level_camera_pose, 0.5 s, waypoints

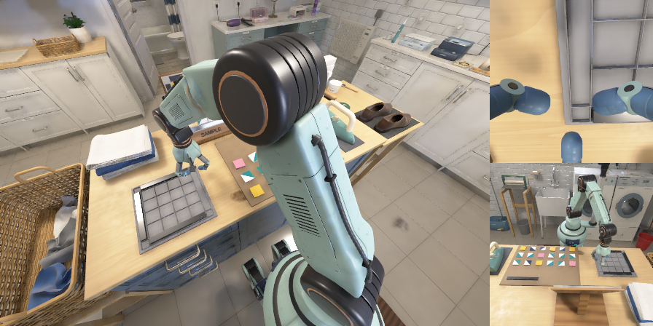R -203 532 379, -1 100 1, -100 -1 7, 37, tips 0 -27 132, 23 14 133, -23 13 132. Base. Camera 601, 0 79 61, 100 0 0
R449633345499600501400499507037t500500500i500500500m500500500 B500500500

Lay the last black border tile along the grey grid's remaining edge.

R486633379500600501413500549037t500499500i499500499
